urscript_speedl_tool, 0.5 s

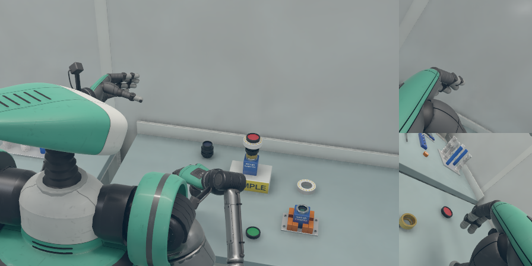R -28 1021 1174, -17 93 31, -68 -34 65, 52, tips 15 14 124, 24 80 125, 6 81 125, -10 40 66, -21 39 60. L -161 752 1302, 96 20 17, 17 1 -98, 96, tips 15 12 123, 21 -106 124, 4 -106 125, -13 -107 122, -28 -104 102. Base. Camera 1126, 1 57 82, 100 -1 0

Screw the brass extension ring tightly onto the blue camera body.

speedl(in_tool([0.130, 0.047, 0.102, 0.40, 0.03, -0.54]), a=5) # right
rq_move(117) # right
set_thumb([0.000, 0.000, 0.000]) # right
set_index([0.000, 0.000, 0.000]) # right
set_middle([0.000, 0.000, 0.000]) # right
set_ring([0.000, 0.000, 0.000]) # right
set_little([0.000, 0.000, 0.000]) # right
speedl(in_tool([0.000, 0.000, 0.000, 0.00, 0.00, 0.00]), a=5) # left
rq_move(0) # left
set_thumb([0.000, 0.000, 0.000]) # left
set_index([0.000, 0.000, 0.000]) # left
set_middle([0.000, 0.000, 0.000]) # left
set_ring([0.000, 0.000, 0.000]) # left
set_little([0.000, 0.000, 0.000]) # left
set_base([0.000, 0.000, 0.000])
